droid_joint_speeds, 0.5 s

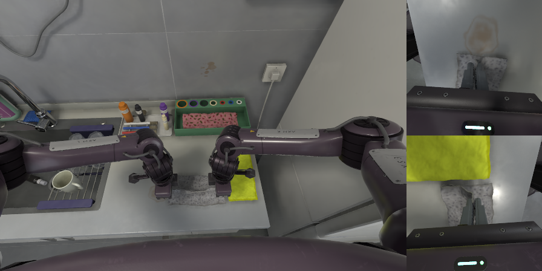R joints 62 27 -101 95 -68 -26 64, 367 -77 55, -1 0 -100, -100 -1 1, 3. L joints 62 34 -100 98 -66 -26 61, 369 113 56, -1 -1 -100, 100 0 -1, 3. Torso joints 869. Base. Camera 127 -3 768, 56 -3 -83, -5 -100 0

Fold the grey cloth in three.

[0.10, 0.00, 0.08, -0.03, -0.11, 0.09, 0.00, 0.96, 0.13, -0.03, 0.04, -0.04, -0.12, 0.11, 0.03, 0.96, 0.000, 0.000, 0.000, 0.000]
